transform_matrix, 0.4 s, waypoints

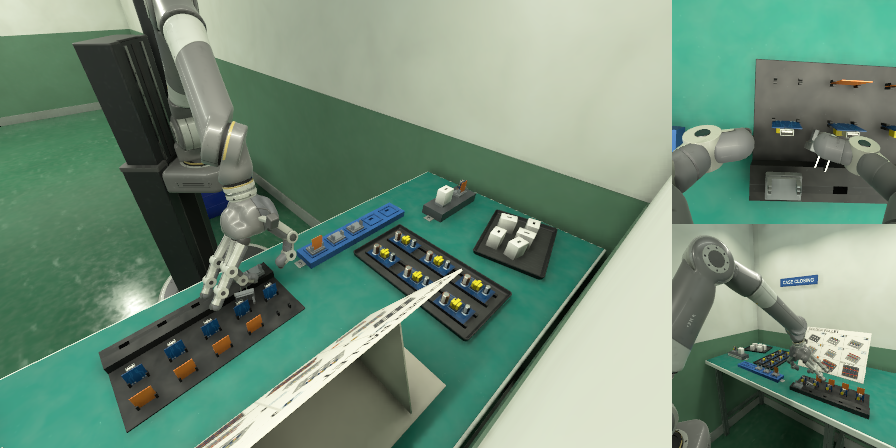R 380 -525 79, 20 -25 -95, -74 -67 2, 47, tips 0 -36 158, 30 125 157, 0 34 160, -30 124 157. Base. Camera 530 -987 564, 0 80 -61, 100 0 0
matrix: 0.644 -0.738 0.200 0.380 -0.695 -0.674 -0.250 -0.525 0.319 0.023 -0.947 0.079; gripper: 0.047; thumb: 0.000 -0.036 0.158; index: 0.030 0.125 0.157; middle: 0.000 0.034 0.160; ring: -0.030 0.124 0.157
base: 0.000 0.000 0.000

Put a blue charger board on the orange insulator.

matrix: 0.648 -0.738 0.188 0.378 -0.695 -0.674 -0.252 -0.530 0.312 0.032 -0.949 0.058; index: 0.030 0.124 0.158
